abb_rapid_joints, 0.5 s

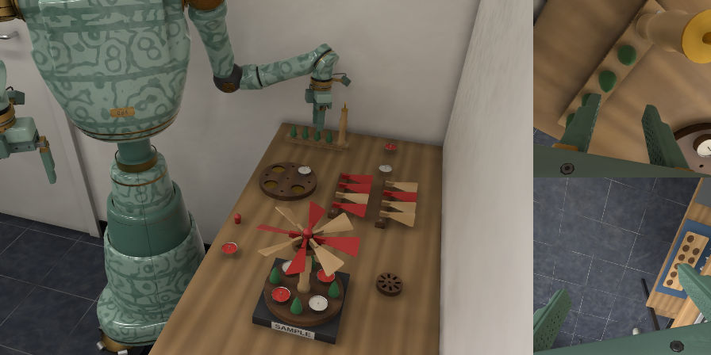R joints 100 38 -104 99 -114 96 -149, 468 -179 1100, 0 0 -100, 0 100 0, 110. L joints -15 6 80 105 150 139 -40, 31 572 888, 5 -3 -100, 99 -8 6, 44. Torso joints 450. Base. Camera 1282 119 1631, -79 18 -59, 22 97 0
T_ROB_R: MoveAbsJ [100.1,37.7,-104.0,98.5,-114.4,95.6,-149.2], vmax, fine, tool0;
T_ROB_R: g_MoveTo 110.0;
T_ROB_L: MoveAbsJ [-14.9,6.4,80.1,105.3,150.0,138.9,-40.5], vmax, fine, tool0;
T_ROB_L: g_MoveTo 43.7;
Set_torso [449.5];
Set_base [0.0,0.0,0.0];

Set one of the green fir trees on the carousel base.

T_ROB_R: MoveAbsJ [100.2,37.7,-104.0,98.5,-114.4,95.7,-149.2], vmax, fine, tool0;
T_ROB_L: MoveAbsJ [-12.1,6.0,82.9,101.9,146.9,134.1,-51.5], vmax, fine, tool0;
